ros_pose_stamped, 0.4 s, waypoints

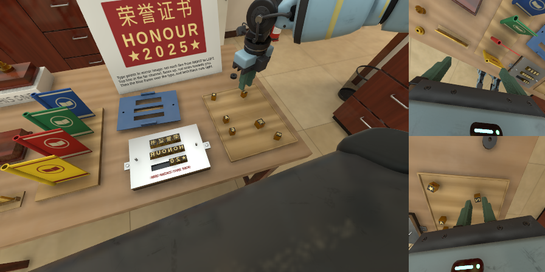R 563 -309 61, 0 0 -100, 26 -96 0, 23. L 450 350 233, 0 0 -100, 20 -98 0, 110. Base. Head -20 58. Camera 200 -24 427, 49 -18 -85, -35 -94 0
right_pose: {position: {x: 0.5626, y: -0.3090, z: 0.0607}, orientation: {x: 0.991, y: 0.133, z: 0.001, w: 0.001}}
right_gripper: {position: 0.0233}
left_pose: {position: {x: 0.4499, y: 0.3496, z: 0.2331}, orientation: {x: -0.995, y: -0.101, z: -0.001, w: 0.002}}
left_gripper: {position: 0.1100}
base: {forward: 0.0000, left: 0.0000, turn_left: 0.000}
head: {pan: -0.353, tilt: 1.015}

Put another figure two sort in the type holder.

right_pose: {position: {x: 0.5612, y: -0.3105, z: 0.0294}, orientation: {x: 0.992, y: 0.124, z: 0.005, w: 0.003}}
left_pose: {position: {x: 0.4499, y: 0.3499, z: 0.2331}, orientation: {x: -0.995, y: -0.101, z: -0.001, w: 0.002}}
head: {pan: -0.352, tilt: 1.014}
